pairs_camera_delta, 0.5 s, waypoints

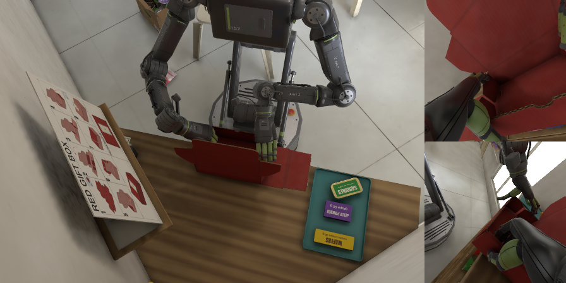R -28 -7 1572, 10 41 91, 99 -1 -10, 17, tips 16 33 123, 21 67 125, 4 64 125, -12 66 121, -28 62 109. L 180 31 1539, 9 66 74, 3 -75 66, 96, tips 15 36 107, 21 -129 108, 4 -129 109, -13 -130 105, -30 -123 86. Base. Camera 2315, -9 -40 -91

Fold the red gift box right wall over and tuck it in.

R: position x=+1 y=-2 z=-1 rotation rx=+0.0 ry=-0.1 rz=+0.0 grip=-14 thumb thumb_x=+1 thumb_y=+18 thumb_z=-6 index index_x=+0 index_y=-12 index_z=-3 middle middle_x=+1 middle_y=-5 middle_z=-2 ring ring_x=+0 ring_y=-1 ring_z=+0 little little_x=+0 little_y=+0 little_z=+0 | L: position x=+0 y=+1 z=+2 rotation rx=+0.6 ry=+0.0 rz=-0.1 thumb thumb_x=+0 thumb_y=-1 thumb_z=+0 index index_x=+0 index_y=-1 index_z=+0 middle middle_x=+0 middle_y=+4 middle_z=+2 little little_x=+0 little_y=-1 little_z=+0 | base forward=+0 left=+0 turn_left=+0.1
